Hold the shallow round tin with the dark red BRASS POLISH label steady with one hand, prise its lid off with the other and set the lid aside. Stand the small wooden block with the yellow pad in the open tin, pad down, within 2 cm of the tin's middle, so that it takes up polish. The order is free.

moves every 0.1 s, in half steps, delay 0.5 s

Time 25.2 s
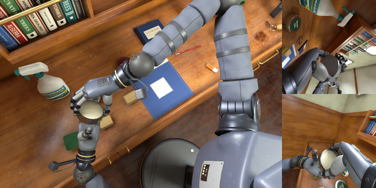C570 R470649287469582452407463496076t516502625i521592625m503594625r487590622l472590609e567603361 L467652286531417545520459411096t515514622i521394624m503394625r488396622l473400605e513703187

R516464528501502497500 L495516485
R515456541503504496500e549444477 L495522480
R509464560506506495500e547482495 L501516462
R503486576511508490500 L509506440e510512446
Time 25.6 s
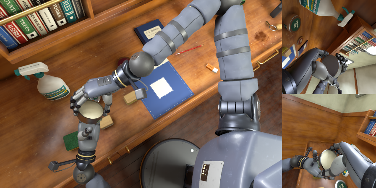C570 R470649287469582452407463496076t515502625i521592625m504594625r487590622l472590609e568602361 L467653286531417545520459411096t515513623i521394624m503394625r488393622l472396602e513703187

R501518581513510485500 L517494425e507508417
R500542578516512483500 L525486415e512504410
R504566564518512482500t501528498 L525484423e516504428
R509584551518514482500 L519488447
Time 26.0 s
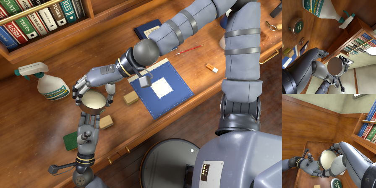C570 R472641295469583454407464497076t514502625i521592625m504594626r487590622l472590609e576594358 L466657282531417545520459411096t515512623i521394624m503394625r488393622l472395602e514704186

R513594545516514483500 L509494473
R513598545517514485500 L503498492
R513600545518514482500 L500500500
R512596543518514482500
